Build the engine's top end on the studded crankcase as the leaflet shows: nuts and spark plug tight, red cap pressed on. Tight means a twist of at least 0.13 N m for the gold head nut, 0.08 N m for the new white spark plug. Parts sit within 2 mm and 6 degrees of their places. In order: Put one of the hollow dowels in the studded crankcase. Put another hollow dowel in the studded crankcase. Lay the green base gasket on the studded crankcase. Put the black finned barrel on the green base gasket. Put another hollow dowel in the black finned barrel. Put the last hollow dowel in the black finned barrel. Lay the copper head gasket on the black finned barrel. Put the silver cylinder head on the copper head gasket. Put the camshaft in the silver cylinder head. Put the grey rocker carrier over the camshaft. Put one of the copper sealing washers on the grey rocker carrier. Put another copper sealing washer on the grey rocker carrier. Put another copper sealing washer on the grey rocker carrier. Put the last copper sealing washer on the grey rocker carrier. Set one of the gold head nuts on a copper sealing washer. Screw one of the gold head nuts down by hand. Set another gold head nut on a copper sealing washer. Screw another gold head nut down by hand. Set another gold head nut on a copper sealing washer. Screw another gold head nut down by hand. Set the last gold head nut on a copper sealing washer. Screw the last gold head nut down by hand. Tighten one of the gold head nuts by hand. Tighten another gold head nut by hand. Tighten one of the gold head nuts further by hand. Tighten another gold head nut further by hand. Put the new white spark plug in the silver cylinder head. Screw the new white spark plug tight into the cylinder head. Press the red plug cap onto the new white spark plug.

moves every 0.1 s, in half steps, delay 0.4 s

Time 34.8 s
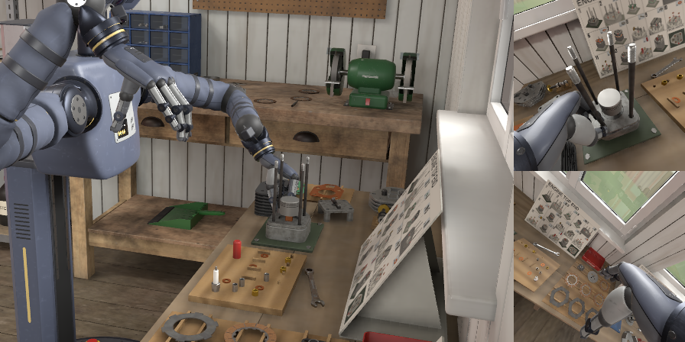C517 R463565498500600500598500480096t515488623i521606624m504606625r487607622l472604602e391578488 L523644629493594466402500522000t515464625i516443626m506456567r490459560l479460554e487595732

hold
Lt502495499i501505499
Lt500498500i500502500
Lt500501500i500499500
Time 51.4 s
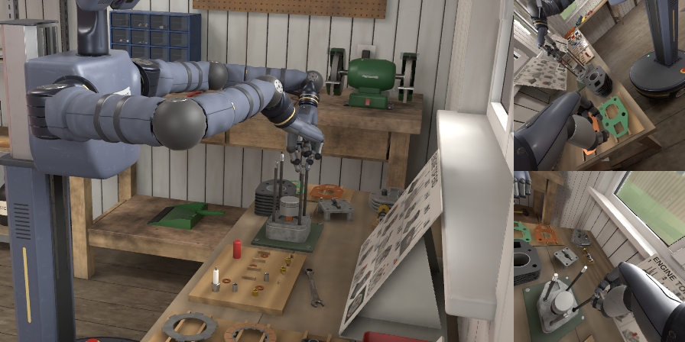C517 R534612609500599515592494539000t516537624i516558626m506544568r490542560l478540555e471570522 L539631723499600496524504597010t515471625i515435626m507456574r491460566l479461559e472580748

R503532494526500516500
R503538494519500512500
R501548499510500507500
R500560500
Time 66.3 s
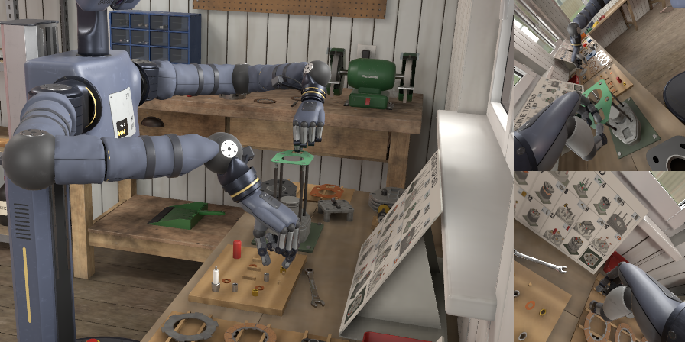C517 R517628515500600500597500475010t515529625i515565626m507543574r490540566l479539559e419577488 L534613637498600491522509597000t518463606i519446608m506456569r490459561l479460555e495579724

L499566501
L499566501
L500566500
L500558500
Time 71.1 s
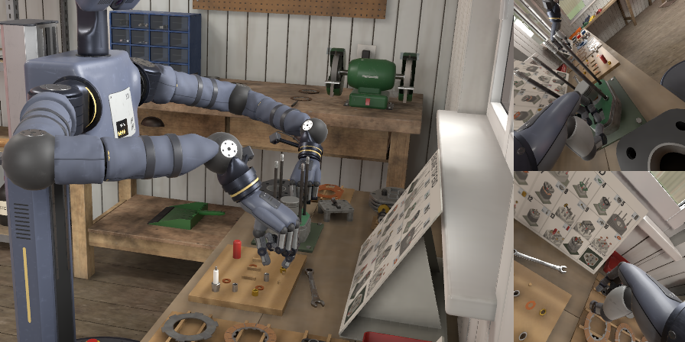C517 R517628515500600500597500475010t515529625i515565626m507543574r490540566l479539559e419577488 L534649637497600491522510597000t517463606i519446608m506456569r490459561l479460555e493594723

Lt500501500m500500504
Lt500498500m500500504r500500502l500500502
Lm500500503r500500502
Lr500500502
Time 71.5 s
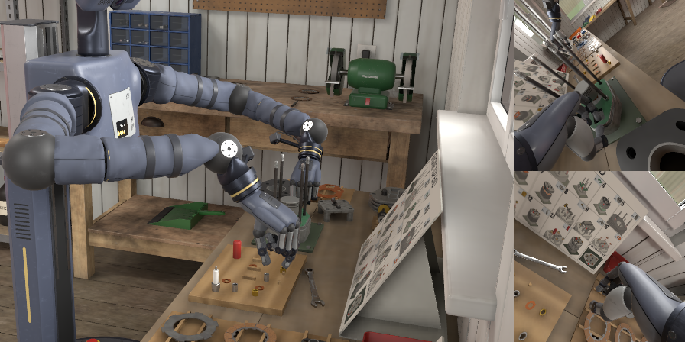C517 R517628515500600500597500475010t515529625i515565626m507543574r490540566l479539559e419577488 L534649637497600491522510597005t517469607i519440608m506456569r490459561l479460555e493594723

Li499500499r500500502l500501501
hold
L500494500r500501501
L500484500l501500501
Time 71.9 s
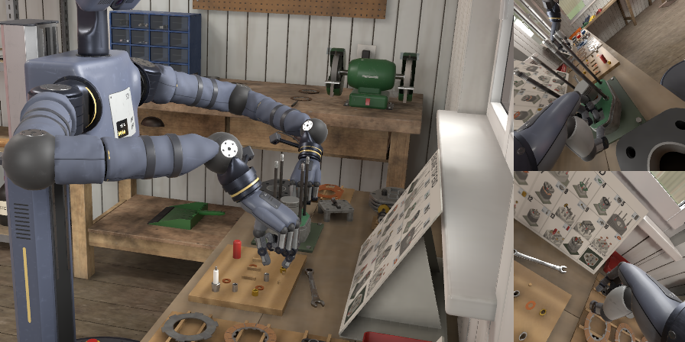C517 R517628515500600500597500475010t515529625i515565626m507543574r490540566l479539559e419577488 L534649637497600491522510597005t517468607i518438608m506457574r490459565l478460558e493594723

L500472506l501500501
L504462517
L507446522
L505426521e498466514
L504410514e501456511
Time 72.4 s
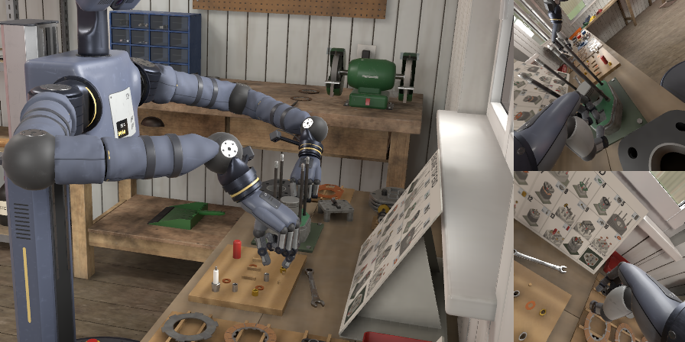C517 R517628515500600500597500475010t515529625i515565626m507543574r490540566l479539559e419577488 L534646637497600491522510597005t517467607i518438607m506457574r490460566l479461559e493593724

L502400504e503460503
L501400501e506464497
L500406500e508462494
L500420500e506464497
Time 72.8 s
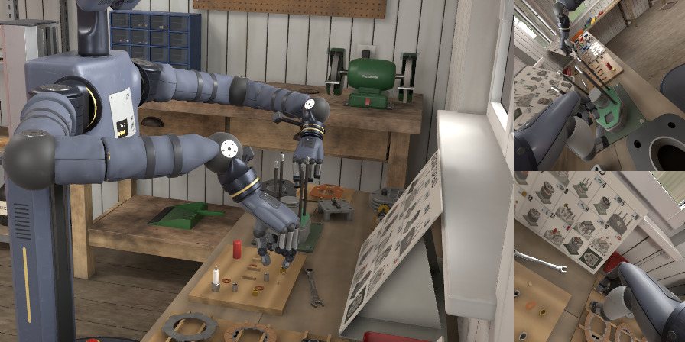C517 R517628515500600500597500475010t515529625i515565626m507543574r490540566l479539559e419577488 L535630642497600491522510597005t517467607i518438607m506457574r490460566l479461559e493586727

L500442500
L500468500
L500488500
hold
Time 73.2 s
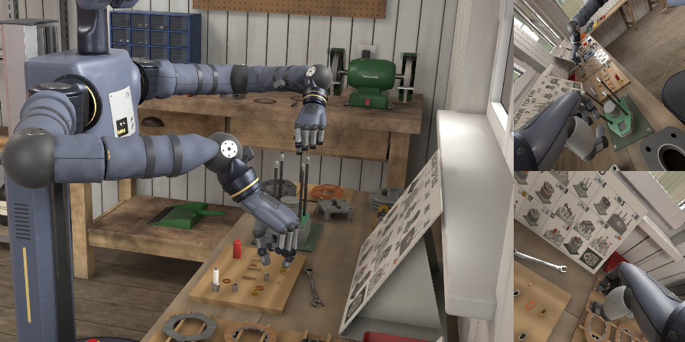C517 R517628515500600500597500475010t515529625i515565626m507543574r490540566l479539559e419577488 L536609642497600491522510597005t517467607i518438607m506457574r490460566l479461559e494577726

hold
Lt500501501i500499503m500500501
Lt501507508i498490512m499499510
Lt501522517i499476517m498486535
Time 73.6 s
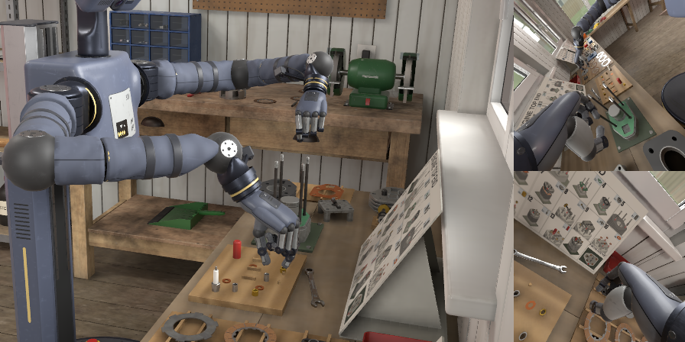C517 R517628515500600500597500475010t515529625i515565626m507543574r490540566l479539559e419577488 L536605642497600491522510597005t517467607i518438607m506457574r490460566l479461559e494576726

Lt500536516i502464513m498464547
Lt500534509i506469505m499443539
Lt498524500m500456517
Lt497511498i505493499m502473502
Lm502487499
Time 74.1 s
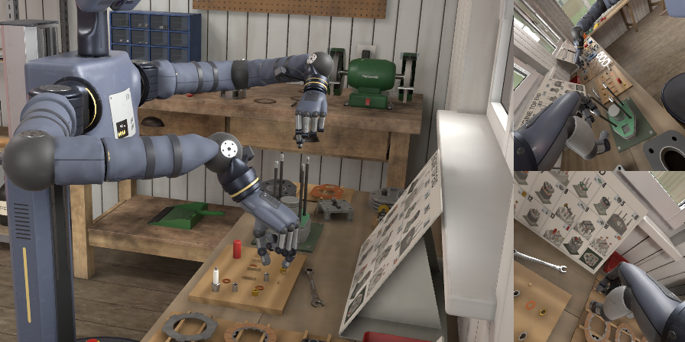C517 R517628515500600500597500475010t515529625i515565626m507543574r490540566l479539559e419577488 L536605642497600491522510597044t518488623i517413625m505445608r490460566l479461559e494576726

hold
hold
L500498500t500499500i500501500m500501500
L497486506499500501500t500491502i500505501m500510500
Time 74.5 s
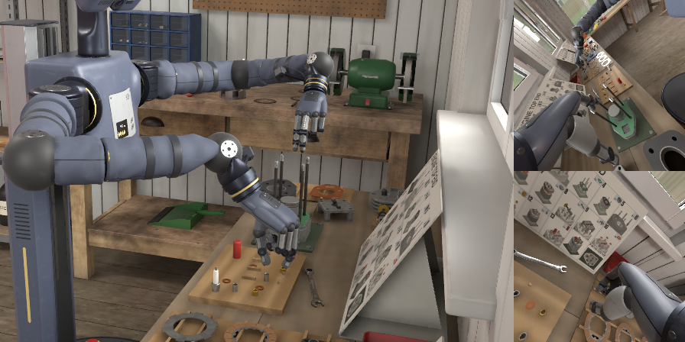C517 R517628515500600500597500475010t515529625i515565626m507543574r490540566l479539559e419577488 L536605642497600491522510597096t515512623i523396625m506398625r490460566l479461559e494576726

L495480514497500500500t500491501i500504500m500511500
L490506534494500500500t500492501i500500499m500505500
L486538555490500502500m500503500
L481558566487500502500
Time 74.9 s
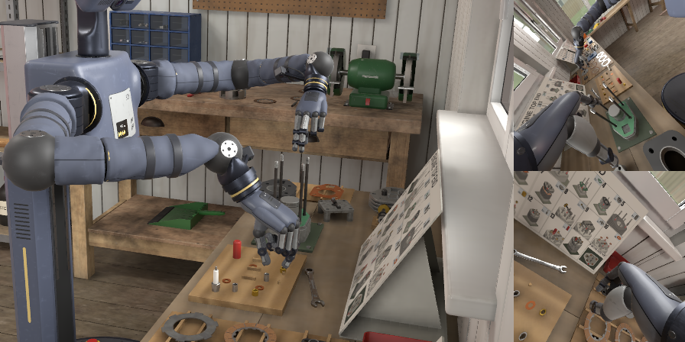C517 R517628515500600500597500475010t515529625i515565626m507543574r490540566l479539559e419577488 L535604642496599490522510597096t515510624i523400626m506397625r490460566l479461559e494576726

L480562570487500502500i501493498m500501500
L480564570487500502500t500495501i500495499m500502500r500500499l500500499
L481564569487500502500t500500499i501495498m500501500r500499500l500501500e446516545
L481564569489500503500t500501500i500499499e448510540
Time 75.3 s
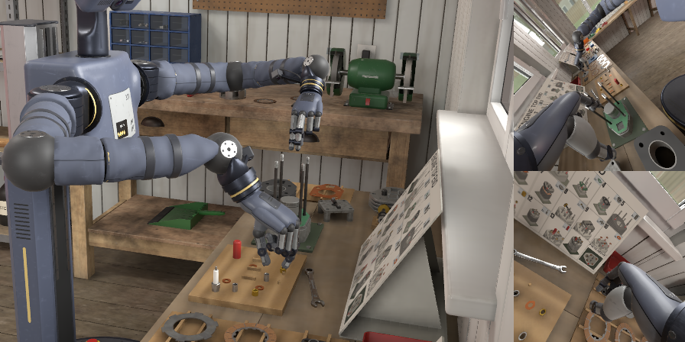C517 R517628515500600500597500475010t515529625i515565626m507543574r490540566l479539559e419577488 L532610652496599484521517596083t515502625i523405627m506404625r490460566l479461559e486580735

L481564569489500503500i500501499m500499500r500500501l500500501
L482564562490500502500t500501500i500504500
L486558549493500502500t500499500i500499500m500501500
L492546527496500502500t500493501i500501501m500504500r500500498l500500499
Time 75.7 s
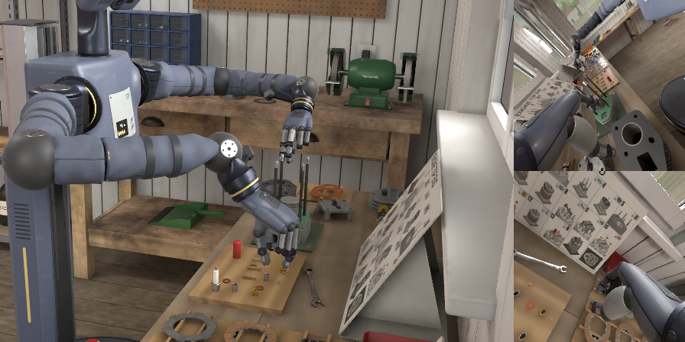C517 R517628515500600500597500475010t515529625i515565626m507543574r490540566l479539559e419577488 L528624668494596474521526594083t515501624i524400626m506405625r490460566l479461559e474584746

L496534510t500501500i500502500m501500500r500500499l501500500
L499518501t500497500i500502500m500501500l500500499
L500506500500500500500t500503499i500501499m500498500r500500501l500500501
hold
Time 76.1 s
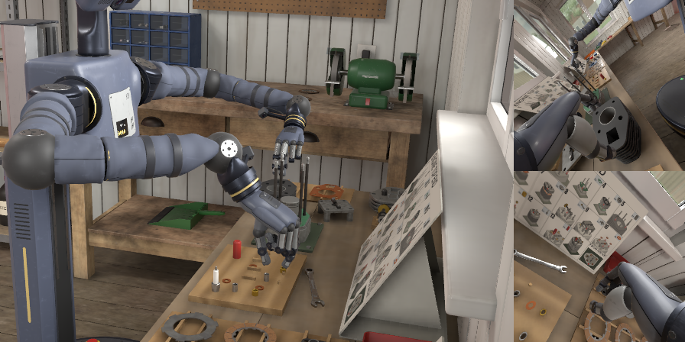C517 R517628515500600500597500475010t515529625i515565626m507543574r490540566l479539559e419577488 L525637678493595468520533592082t515500625i524401626m506406625r490460566l479461560e468587750

Li500501500
L500500500m500499500
L501512501t500501500
L501524501500498500500l500500499
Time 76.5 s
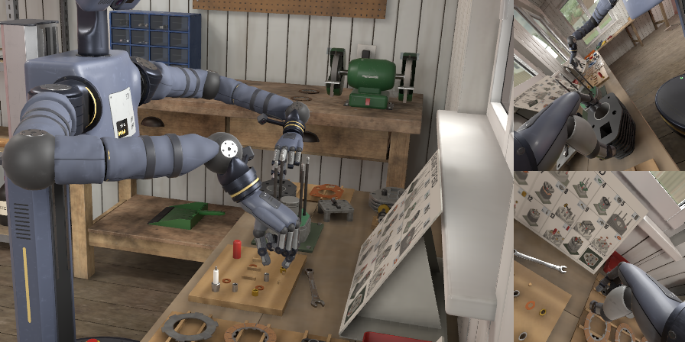C517 R517628515500600500597500475010t515529625i515565626m507543574r490540566l479539559e419577488 L525640678493594468520533592080t515500624i523404625m506406625r490460566l479461560e468588749

L501530501
L500532500
L500526500
L499518501
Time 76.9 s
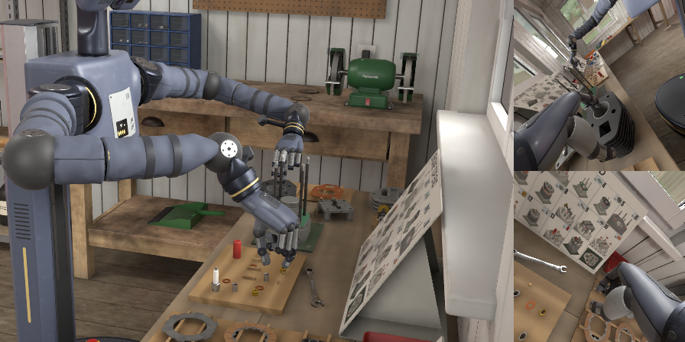C517 R517628515500600500597500475010t515529625i515565626m507543574r490540566l479539559e419577488 L525642679493594468520533592082t515502624i523405626m506405625r490460566l479461560e468589749

L500508500
hold
L500500500
hold
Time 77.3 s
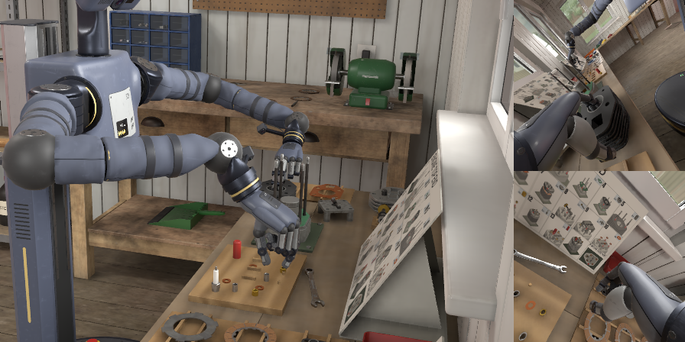C517 R517628515500600500597500475010t515529625i515565626m507543574r490540566l479539559e419577488 L525648679493594468519533592082t515502624i523405626m506405625r490460566l478461559e468591748

Lt500495500i500502500m500504500
Lt500494500i500503500m500505500
Lt500494500i500503500m500505500
Lt500494500i500503500m500505500
Lt500494500i500503500m500505500
Lt500495500i500503500m500505500
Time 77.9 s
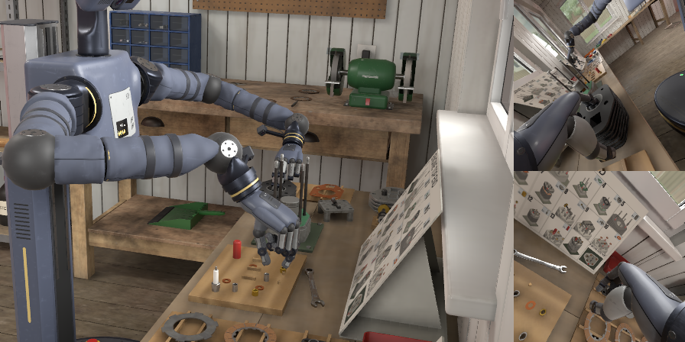C517 R517628515500600500597500475010t515529625i515565626m507543574r490540566l479539559e419577488 L525648679493594468520533592076t515498624i523407626m506408625r490460566l478461559e468591748

Lt500500501i500503500m500500499
Li500503500m500499500
Li500503500
Li500499500m500501500
Lt501486499i500505500m500508499r500500498l501500499
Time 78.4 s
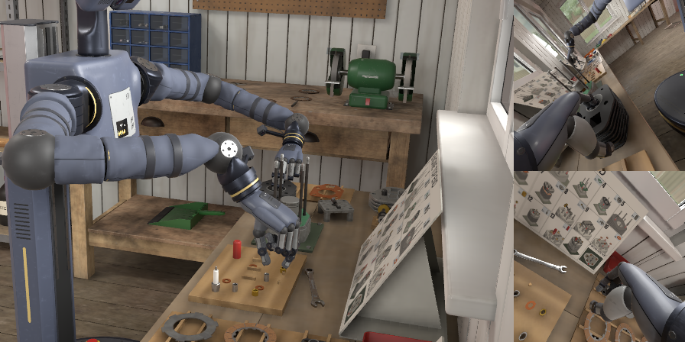C517 R517628515500600500597500475010t515529625i515565626m507543574r490540566l479539559e419577488 L525648679493595468520533592068t515494625i523412626m506411625r490460566l478461559e468591748

Lt502472497i499513500m500515498r500500497l501500497
Lt502462493i499519499m499519497
Lt502464493r500500497l501500497
Lt503462492i499519498m499520496r500500497l501500498
Lm499519496l500500498
Li500518498r500500497l500500498
Ll500500498
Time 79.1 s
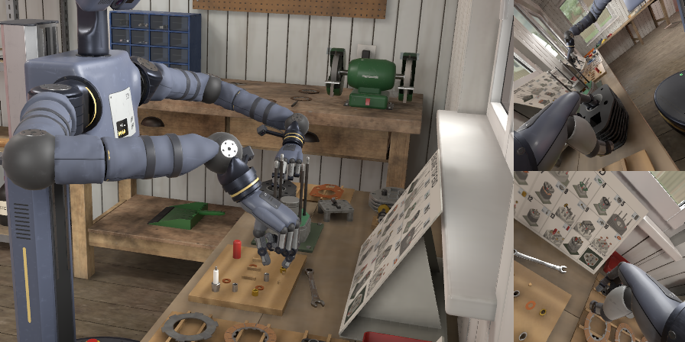C517 R517628515500600500597500475010t515529625i515565626m507543574r490540566l479539559e419577488 L525648679493595468520532593062t515491625i523414626m507414625r491460563l479461557e468591748

Lr499500497l500499498
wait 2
L500488500r500499499l500499499
L499474499
L500456494
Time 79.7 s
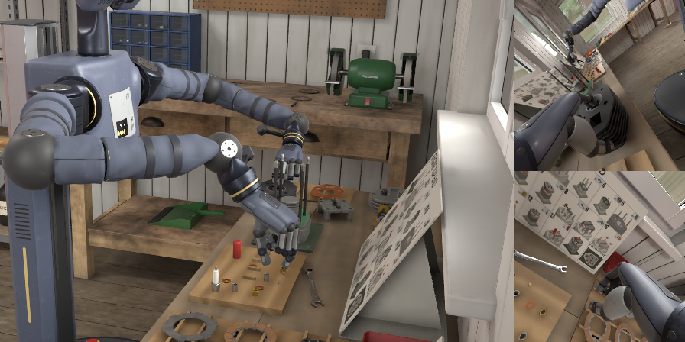C517 R517628515500600500597500475010t515529625i515565626m507543574r490540566l479539559e419577488 L525648679493595469520532593061t515491625i523415625m507414625r490460558l479460553e469591748

L501438487t502461491i500516498r500499499l500499499e503478503
L503414479
L504404471494500500500
L504406469t503460491i500514499r500498499
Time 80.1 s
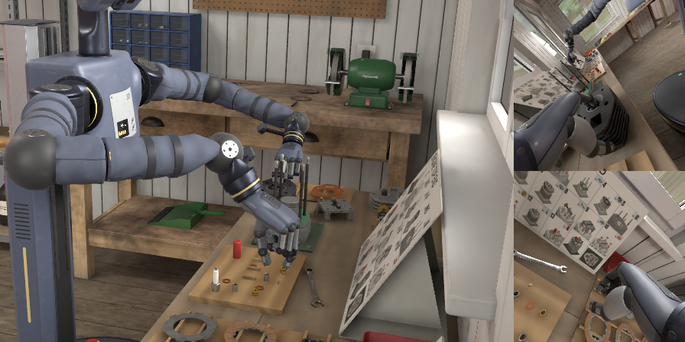C517 R517628515499600500597501475010t515529625i515565626m507543574r490540566l479539559e419577488 L525645679493595470520531593061t515492625i523417626m507416625r490459557l478459552e468590749

L504412469
L504410469494502500500
L504410469
L504410469e525482485
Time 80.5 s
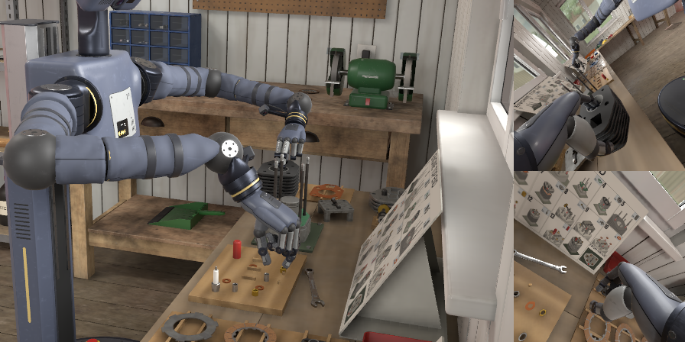C517 R517628515500600500597500475010t515529625i515565626m507543574r490540566l479539559e419577488 L526628673493595470520531593061t515493625i523417625m507416625r490458556l478458551e470585748

L504410469496500502500e526476483
L504410469e529474480
L503414467
L504420460
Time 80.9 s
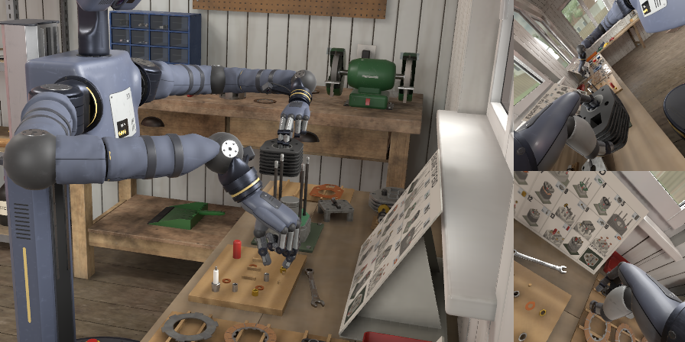C517 R517628515500600500597500475010t515529625i515565626m507543574r490540566l479539559e419577488 L527610666493595469521531593062t515492624i523416626m507415626r490457556l478458551e475582746

L506428449494502500500
L509452433
L513478423497502500500
L513498420e541496454
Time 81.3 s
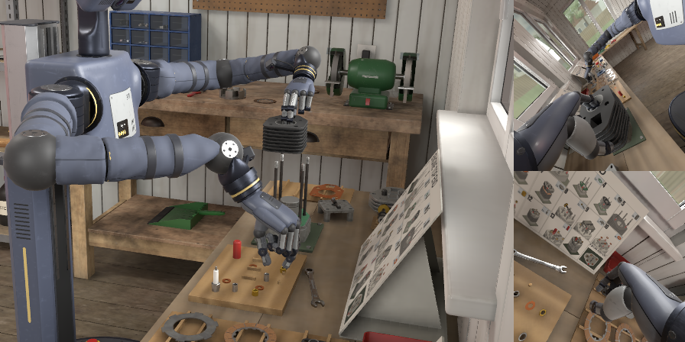C517 R517628515500600500597500475010t515529625i515565626m507543574r490540566l479539559e419577488 L529593658493595469521532593062t515492624i523416626m507415626r490457556l478458551e481577741

L512506424e534498456
L506508446e524504468
L503508467494502500500e515506481
Re500494500 L501500487e507504493
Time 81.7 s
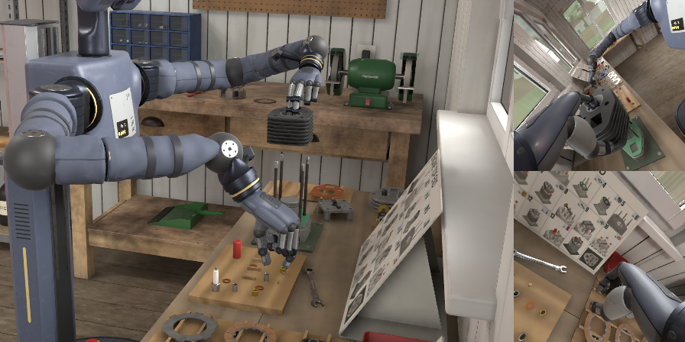C517 R517628515500600500597500475010t515529625i515565626m507543574r490540566l479539559e419577488 L532589642492595470522531592061t515492624i523416626m507415626r490457556l478458551e491575730

hold
hold
L496490502
hold
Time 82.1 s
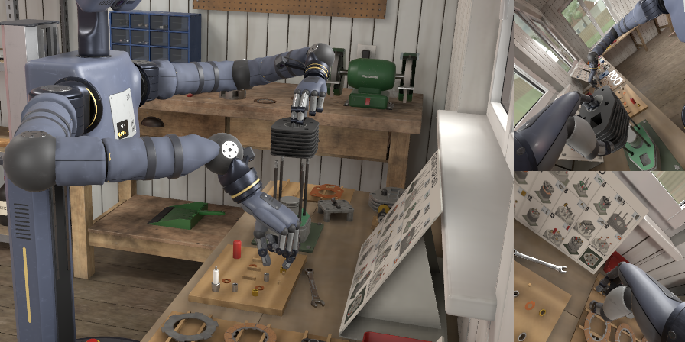C517 R517628515500600500597500475010t515529625i515565626m507543574r490540566l479539559e419576488 L533593633491595470523531592061t515492624i523416626m507415626r490457556l478458551e495576724

hold
L496488502
hold
L496488502t504460491i500515498
L496488502
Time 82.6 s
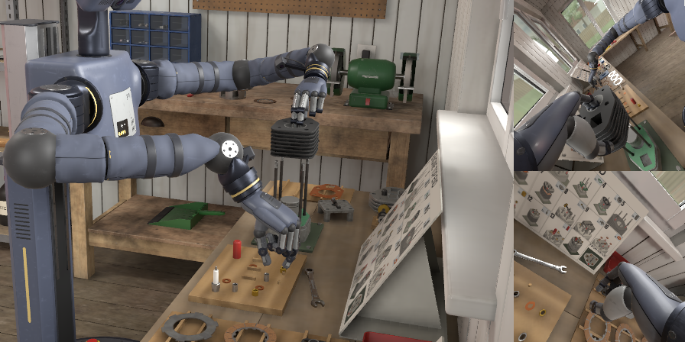C517 R517628515500600500597500475010t515529625i515565626m507543574r490540566l479539559e419576488 L533592633492595470523531592061t515492624i523416626m507415626r490457556l478458551e495576724

hold
hold
L496502502492500503500
L496514502489500503500
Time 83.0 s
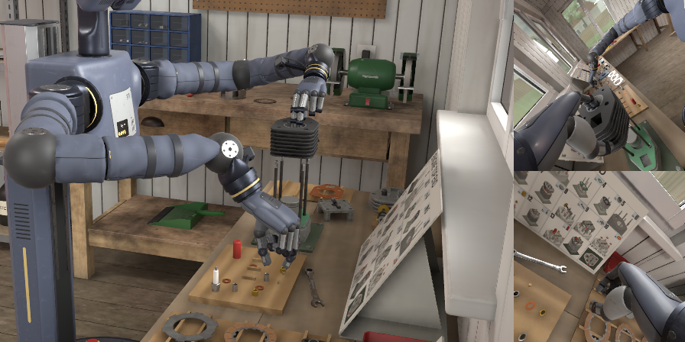C517 R517628515500600500597500475010t515529625i515565626m507543574r490540566l479539559e419576488 L533592633492595470523531592061t515492624i523416626m507415626r490457556l478458551e495576725

L496516502
L496514502
L496518502494500500500
L497526500
